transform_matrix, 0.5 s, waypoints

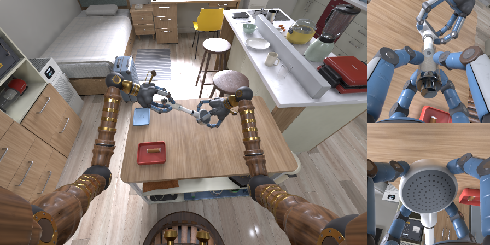R 720 -101 116, 16 58 -80, -76 59 28, 87, tips 0 -55 178, 54 -3 178, 2 52 177, -52 -1 178. L 698 95 249, 10 -81 -57, -22 -58 78, 29, tips 0 24 178, 24 0 178, -1 -24 178, -24 1 178. Base. Head 2 53. Camera 112 3 861, 60 2 -80, 3 -100 0
right matrix: -0.635 -0.757 0.155 0.720 -0.559 0.589 0.584 -0.101 -0.534 0.284 -0.796 0.116; gripper: 0.087; thumb: 0.000 -0.055 0.178; index: 0.054 -0.003 0.178; middle: 0.002 0.052 0.177; ring: -0.052 -0.001 0.178
left matrix: 0.971 -0.217 0.100 0.698 -0.046 -0.581 -0.813 0.095 0.234 0.785 -0.574 0.249; gripper: 0.029; thumb: 0.000 0.024 0.178; index: 0.024 0.000 0.178; middle: -0.001 -0.024 0.178; ring: -0.024 0.001 0.178
base: 0.000 0.000 0.000
head: 0.030 0.919

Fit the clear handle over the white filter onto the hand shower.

right matrix: -0.635 -0.757 0.155 0.721 -0.558 0.588 0.585 -0.101 -0.534 0.285 -0.796 0.117; gripper: 0.072; thumb: -0.001 -0.029 0.169; index: 0.015 -0.001 0.163; middle: 0.003 0.013 0.160; ring: -0.015 0.000 0.163
left matrix: 0.972 -0.211 0.107 0.704 -0.037 -0.582 -0.812 0.049 0.233 0.785 -0.574 0.217; gripper: 0.014; thumb: 0.000 0.001 0.164; index: -0.010 0.002 0.156; middle: 0.001 0.011 0.155; ring: 0.009 0.000 0.156
head: 0.031 0.916
